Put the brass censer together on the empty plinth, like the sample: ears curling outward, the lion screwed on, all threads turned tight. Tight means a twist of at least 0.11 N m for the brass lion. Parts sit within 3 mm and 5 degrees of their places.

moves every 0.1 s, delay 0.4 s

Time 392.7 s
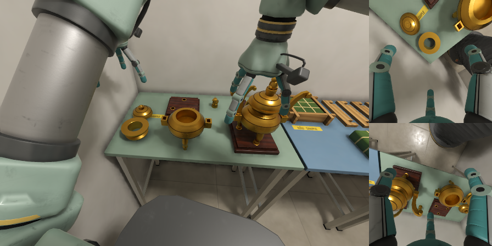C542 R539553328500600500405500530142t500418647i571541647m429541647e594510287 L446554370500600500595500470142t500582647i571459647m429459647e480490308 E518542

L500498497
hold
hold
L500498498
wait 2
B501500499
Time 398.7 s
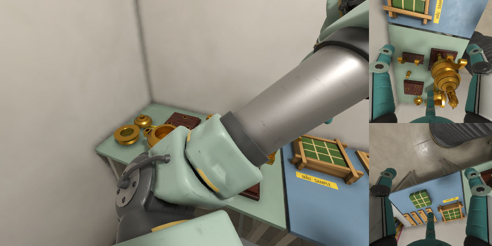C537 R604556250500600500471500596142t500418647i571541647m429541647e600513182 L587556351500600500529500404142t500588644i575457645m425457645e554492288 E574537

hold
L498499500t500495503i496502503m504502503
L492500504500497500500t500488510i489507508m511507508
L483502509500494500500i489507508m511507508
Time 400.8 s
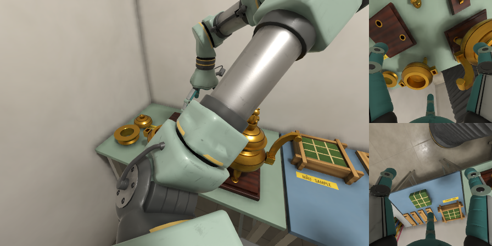C537 R604556250500600500471500596142t500418647i571541647m429541647e601513182 L512572370501600500595499470142t500594640i581453640m419453640e542488313 E574537

L473519489500489500500
L488511494
hold
L499500498
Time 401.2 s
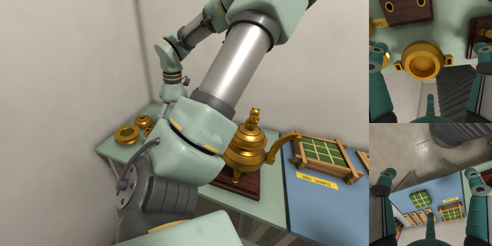C537 R604556250500600500471500596142t500418647i571541647m429541647e601513182 L489580365500600500600500498142t500594640i581453640m419453640e533488324 E574537

hold
hold
L499506499
L499513499500500501500
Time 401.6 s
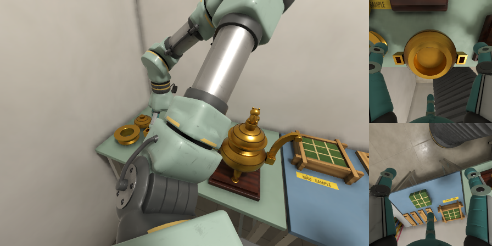C537 R604556250500600500471500596142t500418647i571541647m429541647e601513181 L480587362500600500599500511142t500594640i581453640m419453640e529489330 E574537

L499524499
L499531499
L499533499
L499530499
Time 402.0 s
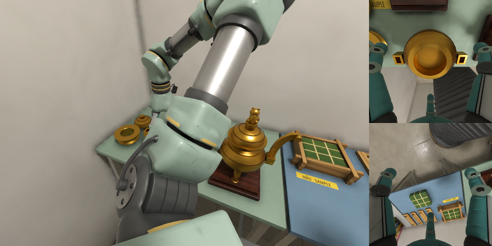C537 R604556250500600500471500596142t500418647i571541647m429541647e601513182 L480587362500600500599500511142t500594640i581453640m419453640e529489330 E574537

L499521499
L499514499
hold
L500502498
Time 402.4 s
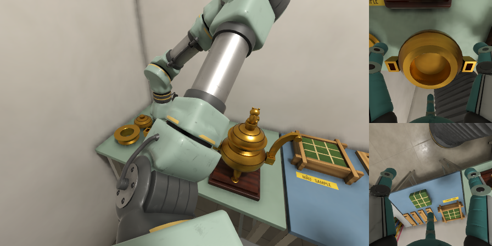C537 R604556250500600500471500596142t500418647i571541647m429541647e601513182 L480596362499600500599501511142t500594640i581453640m419453640e528494336 E574537

hold
hold
hold
hold
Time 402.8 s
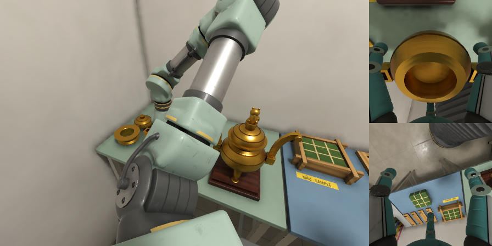C537 R604556250500600500471500596142t500418647i571541647m429541647e601513181 L480603362499600500599501511142t500594640i581453640m419453640e527497340 E574537

hold
Lt500489507i493504505m507504505
Lt500485507i490506507m510506507
Lt500487505i490506506m510506506
Lt500492501i490506503m510506503
Lt500504498i491505501m501500500
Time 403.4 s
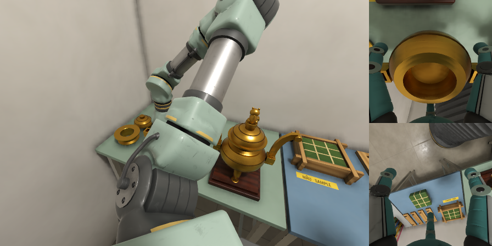C537 R604556250500600500471500596142t500418647i571541647m429541647e601513181 L480603362499600500599501511142t500593640i581453640m419453640e527497340 E574537

Lt500498501i488507505m513507505
L499498499t500484505i472515508m530517508
Lt500472506i457524506m545526506
L500495499t500473505i456524504e499497497
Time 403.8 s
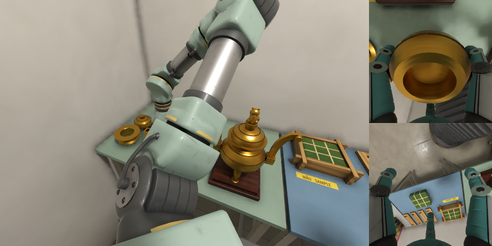C537 R604556250500600500471500596142t500418647i571541647m429541647e601513182 L480603362499600500599501511142t500580646i571459646m428459645e527497340 E574537

L500488499i456523504m543524505
L501477502500508499500
L501465506500521500500i457522504m544523505
L503459513500535500500
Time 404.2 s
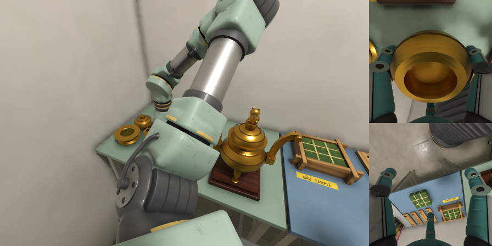C537 R604556250500600500471500596142t500418647i571541647m429541647e601513182 L480603362499600500599501511142t500580646i569462647m430460646e527497340 E574537

L505458519500546500500e499486483
L507466525500552500500e494489490
L507474530500555500500e489491496
L507481531500555500500e487494502
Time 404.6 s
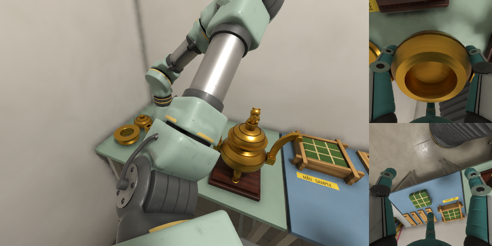C537 R604556250500600500471500596142t500418647i571541647m429541647e601513181 L481599362500600500600500503142t500580646i569462647m429461646e527494336 E574537

L508485532500555500500i457520503e485496505
L509487531500555500500e484497507
L509489531500555500500e483499509
L509490531500556499500e482501511
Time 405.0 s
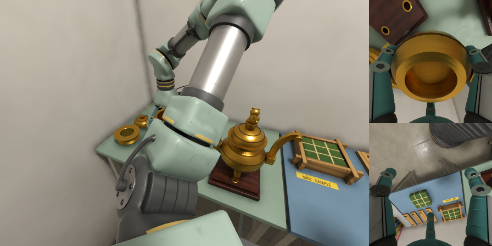C537 R604556250500600500471500596142t500418647i571541647m429541647e601513181 L483588372499600500582500443142t500580646i569463647m429460646e526489332 E574537

L508491531501555499500e481502513
L508492532501555499500e480503514
L508494531501555500500e479505515
L509495532501555500500e481508517
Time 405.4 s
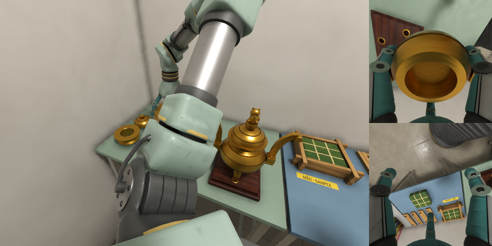C537 R604556250500600500471500596142t500418647i571541647m429541647e601513181 L486585382499600499531499405142t500580646i569463647m429460646e521488334 E574537

L509497531501555500500i457519503e488514519
L509498531500555500500e491517521
L509500531500555500500e495521522
L508503529500553500500
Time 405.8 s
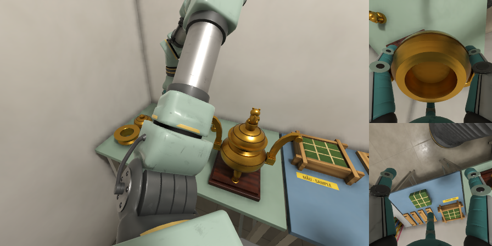C537 R604556250500600500471500596142t500418647i571541647m429541647e601513181 L489585394499600499468499405142t500580646i569463647m429460646e514488338 E574537

L507505526501549499500e494521521
L505507519501540499500e497519518
L503507512501529499500e500516514
L502504505501517500500e501510509
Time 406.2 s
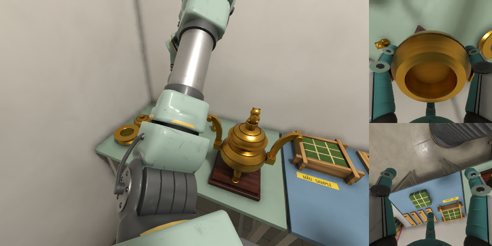C537 R604555250500600500471500596142t500418647i571541647m429541647e601513180 L492586405499600499418499443142t500580646i568462647m429460646e510492344 E574537

L500500501501508500500e500506505
Lt500473504i457518503m545524504
hold
hold
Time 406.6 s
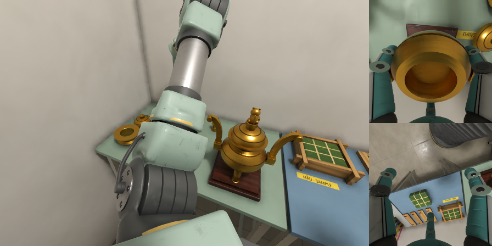C537 R604555249500600500471500596142t500418647i571541647m429541647e601513180 L494590411500600499401500485142t500580646i568462647m429460646e508498349 E574537

hold
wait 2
L500493497
L500493496
hold
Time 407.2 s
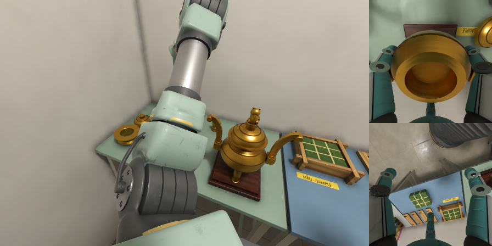C537 R604555249500600500471500596142t500418647i571541647m429541647e601513180 L494591412500600500401500489142t500580646i568462647m429460646e508499350 E574537

L500493497
Li457517504m546524505
hold
hold
L499495498
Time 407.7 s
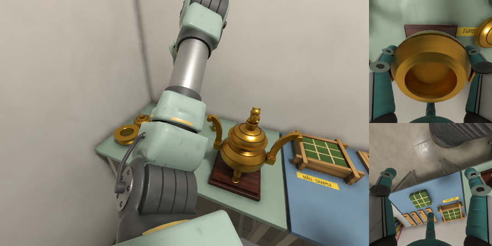C537 R604555249500600500471500596142t500418647i571541647m429541647e601513180 L494591412500600500401500489142t500580646i568462647m429460646e508499350 E574537

L499497498500500499500
L498499498
L499500498
L499500498i458517504m547523505
L499501498
L499501498500500500500
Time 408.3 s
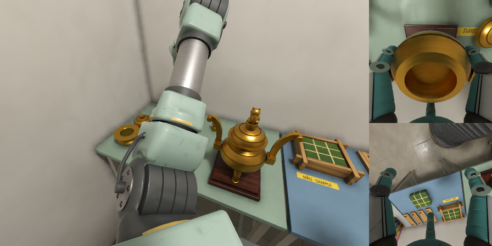C537 R604555249500600500471500596142t500418647i571541647m429541647e601513180 L494591412500600500401500489142t500579646i568461647m429460646e508499350 E574537

L499501498
L499501498
L499501498
L500502498
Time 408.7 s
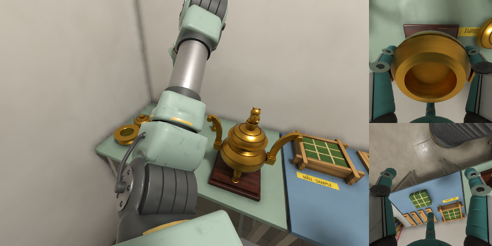C537 R604555249500600500471500596142t500418647i571541647m429541647e601513180 L494593412501600500401501489142t500579646i568461647m429459646e508500351 E574537

L500502499
L500501498
L500500498
L500499498
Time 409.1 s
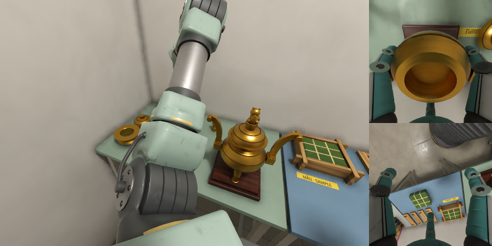C537 R604555250500600500471500596142t500418647i571541647m429541647e601513181 L494595412500600499401500489142t500579646i568461647m429459646e508501352 E574537

hold
hold
L500504498t500481505i469514505m536518506
Lt500493502i490504503m512506504
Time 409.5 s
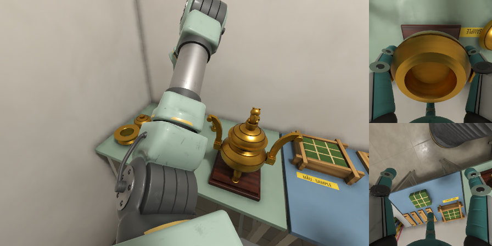C537 R604555250500600500471500596142t500418647i571541647m429541647e601513181 L494597412500600500401500489142t500579646i568461647m429459646e508502353 E574537

L499503498t500501500i501500500m499500500
Lt500501500i502498500m499499500
L499501498t500502500i502498499m498498499
L499498498t500503500i502498499m498498499e497500501
L499491498t500512494i510493493m492494494
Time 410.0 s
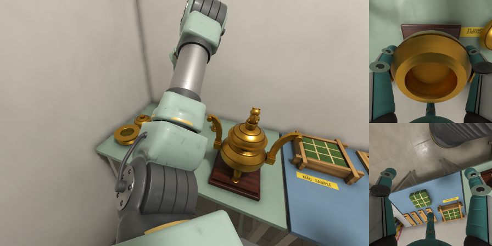C537 R604555250500600500471500596142t500418647i571541647m429541647e601513181 L494598412500600500401500489142t500581646i569462647m429460646e509503353 E574537

L499481498t500513492i511493492m490494492
L498467498t500508494i507495495m494497495
L499457498t500501499m499500499
L499459499t500498501
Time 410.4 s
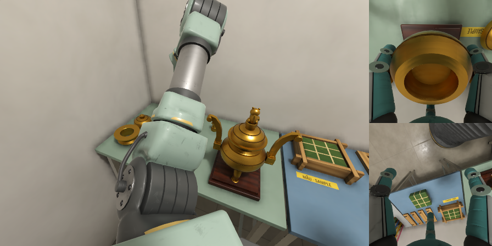C537 R604555250500600500471500596142t500418647i571541647m429541647e601513181 L494598412500600500401500489142t500585645i572459646m425457644e508503353 E574537

L499468499
L499482499
L499491499
hold
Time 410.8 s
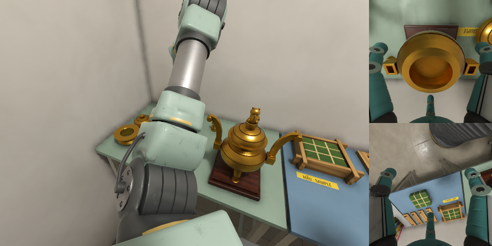C537 R604555250500600500471500596142t500418647i571541647m429541647e601513181 L494592412501600500401501489142t500596638i581453640m417453638e507499350 E574537

hold
hold
L506494499500502500500t500491505i492505505m507504505
L515490500500503500500t500488507i489507507m510506507e506499498
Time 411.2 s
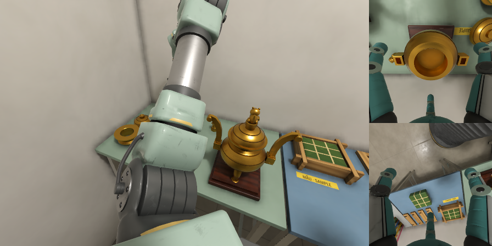C537 R604555250500600500471500596142t500418647i571541647m429541647e601513181 L494582412501600500401501489142t500594640i581453640m419453639e507496348 E574537

L535487502500506500500t500489506i489506506m510506506e515500496
L554486501501509500500t500492503i491505503m510505504e524503495
L571488497501512500500t500494501i490506501m509505502e534505491
L580491491500514500500t500495500i489507500m512507500e540507488
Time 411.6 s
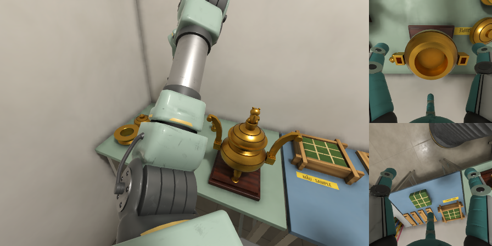C537 R604555250500600500471500596142t500418647i571541647m429541647e601513181 L495581412501600500401501490142t500589642i578455642m422455642e507496348 E574537

L583494482500515500500t500495500i490506500m510506500e543505483
L582497472500516500500t500492500i490506500m510505500e543502478
L577500461500516500500t500491500i489506500m510506500
L572502452500515500500t500491500i489506500m510506500e548498461
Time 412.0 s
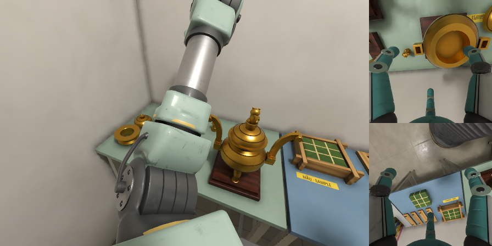C537 R604556250500600500471500596142t500418647i571541647m429541647e601513181 L513578413500600500400500500136t500578647i564463647m434462647e514496346 E574537

L565506442500515499500t500492500i490506500m510506500e548496454
L558509437500515499500t500492500i490506500m510506500e544495450
L547513437500514499500t500491500i490506500m510506500
L536515442500512500500t500491500i490506500m510506500e534501454
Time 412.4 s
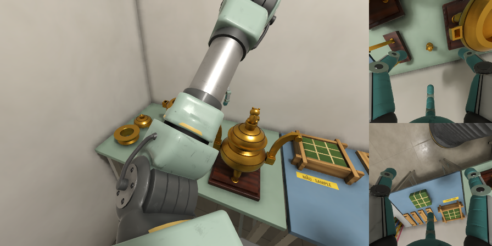C537 R604556250500600500471500596142t500418647i571541647m429541647e601513181 L540577404499600500402499518109t500568647i551471647m448470647e528496339 E574537

L523517457500508500500t500490500i490506500m510506500e528506466
L512516472500505500500t500490500i490506500m511506500
L505510487t500490500i489506500m511506500
L501505494t500488500i491505500m511506500
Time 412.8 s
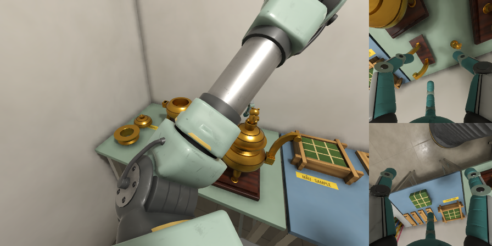C537 R604556250500600500471500596142t500418647i571541647m429541647e600513182 L559581384500600501406500534083t500557647i539478647m459477647e542494323 E574537

L500500498500501500500t500488500i495503500m505503500
Lt500487500i497502500m504502500
Lt500490500i499500500m501501500
Lt500493497i490506496m511506496
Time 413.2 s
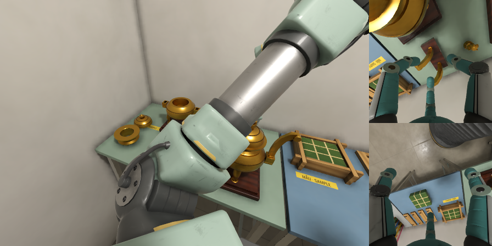C537 R604556250500600500471500596142t500418647i571541647m429541647e600513182 L563586376500600501408499540060t500546647i529484647m470483647e549495314 E574537

Lt500496500i499500500m501501500
Lt500494499i494503498m506503498
L498499500t500489497i489506495m511506495
Lt500499500i501499500m499499500
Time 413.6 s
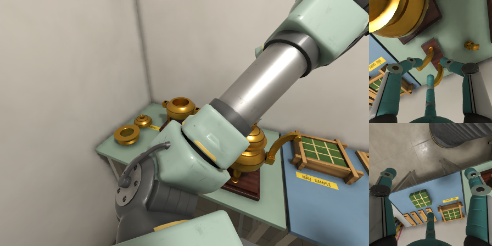C537 R604556250500600500471500596142t500418647i571541647m429541647e600513182 L564587375500600501409499541040t500530647i523487647m477487647e550495313 E574537

Lt500503502i507496503m493496503
hold
Lm495497502
Lt500501500
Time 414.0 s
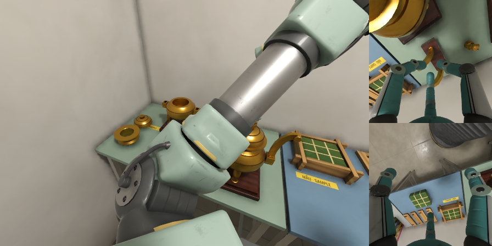C537 R604556250500600500471500596142t500418647i571541647m429541647e600513182 L564587375500600500409499541018t500521644i513492643m487492643e550495313 E574537

Li501500500
L499502499
L499510499499500499500
L499521499
L499532499
L499540499499507500500
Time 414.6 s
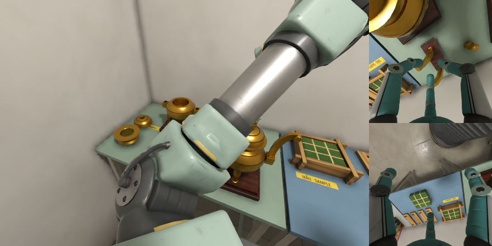C537 R604556250500600500471500596142t500418647i571541647m429541647e600513182 L564587376500600501409499541036t500526647i522487647m478487647e550496314 E574537

L498544497498520501500e519532510
L498541496497531501500e519533509
L498532496497537501500e519531505
L498521496497533500500e514523503
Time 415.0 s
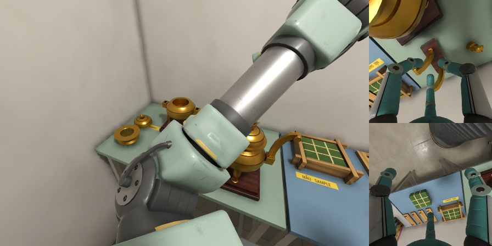C537 R604556250500600500471500596142t500418647i571541647m429541647e600513182 L564593376500600500409501541036t500526647i523487647m478487647e551498316 E574537

L498512497498525500500
L499506497499516499500
L499502498
hold
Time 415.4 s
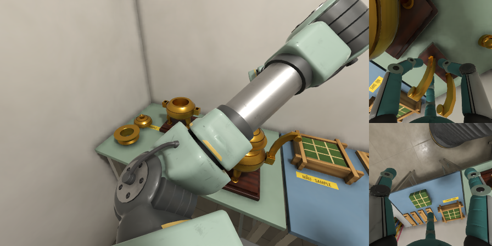C537 R604556250500600500471500596142t500418647i571541647m429541647e600513182 L563607375499600497423501564036t500526647i523487647m478487647e556507319 E574537

hold
hold
Lt500495500i496502500m504503500
Li495503500m505503500
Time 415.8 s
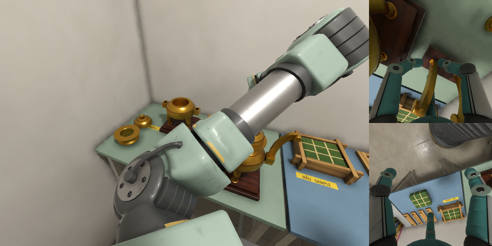C537 R604556250500600500471500596142t500418647i571541647m429541647e600513182 L563611374498600495441503580036t500526647i523487647m478487647e558511319 E574537

Lt500495500m505503500
Lt500495500i495503500m505503500
Lt500495500i495503500m505503500
Lt500495500i495503500m505503500
Lt500495500i495503500m505503500
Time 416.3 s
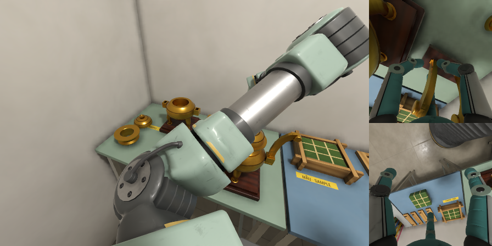C537 R604556250500600500471500596142t500418647i571541647m429541647e600513182 L563611374498600495441503581032t500524647i521488647m479488647e558511320 E574537

Lt500495500i495503500m505503500
Lt500499500i495503500m506503500
Li495503499m501501499
Li495503499
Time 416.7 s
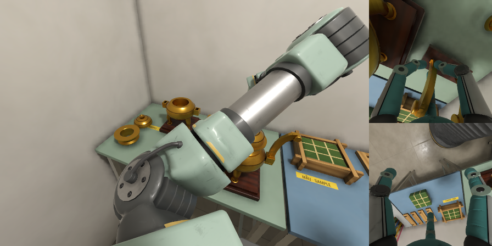C537 R604556250500600500471500596142t500418647i571541647m429541647e600513182 L563611374498600495441503581017t500517647i514492647m486492647e558511319 E574537

Lt500494498i496502498m507504497
Lt500489495i490505494m514508493
Lt500488495i489506493m515509492
L500497499i489506493
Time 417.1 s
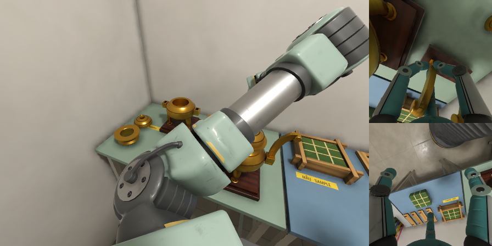C537 R604556250500600500471500596142t500418647i571541647m429541647e600513182 L563611374498600495441503581010t500515647i510494647m489493648e558511319 E574537

L500490499t500490495m513510492
L499479499500499500500t500489495i488507493
L498459500500495500500
L495441501501488501500t500490495i489506493
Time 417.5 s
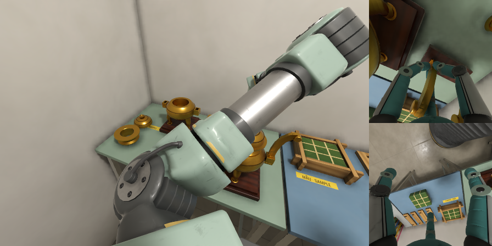C537 R604556250500600500471500596142t500418647i571541647m429541647e600513182 L563611374498600495441503581007t500513647i508495647m491493647e558511320 E574537

L484428507502475501500t500490495i489506493e482468489
L471425513502461501500t500488494i487507492m515512490e478469495
L457432521502450501500t500487493i486507490m516513488e474473505
L448443527502443501500i485508490m517514488e475481513
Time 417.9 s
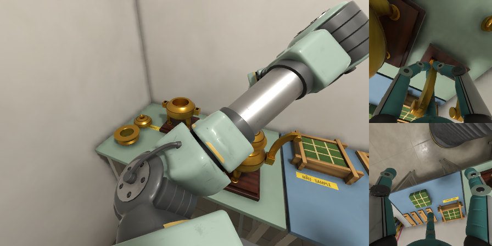C537 R604556250500600500471500596142t500418647i571541647m429541647e600513181 L563606374498600495440503580006t500513647i508496647m491493647e557508318 E574537

L442456531502441501500e476488520
L439465532502440501500t500487493i485507491m516514489e476493525
L437472533502440501500e476497528
L436477533502440500500e475500531
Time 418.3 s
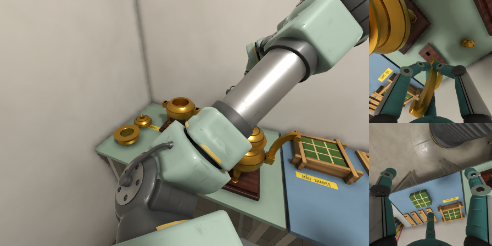C537 R604556250500600500471500596142t500418647i571541647m429541647e600513182 L555582378499600496415501552006t500513647i507496646m491493647e550497315 E574537

L436482533502440500500e474503533
L436486533502440500500e472506535
L436490533502440500500e470508536
L435493534502440499500m516515488e467511537
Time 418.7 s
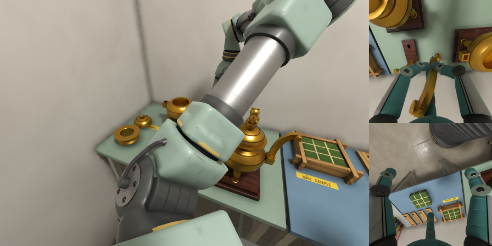C537 R604556250500600500471500596142t500418647i571541647m429541647e600513182 L536570389500600498401499487005t500512646i507496646m491493647e542493322 E574537

L435497533502440499500e464513538
L435501533502440498500e461516539
L436505533502440498500e459520538
L437510533502440498500e457523538
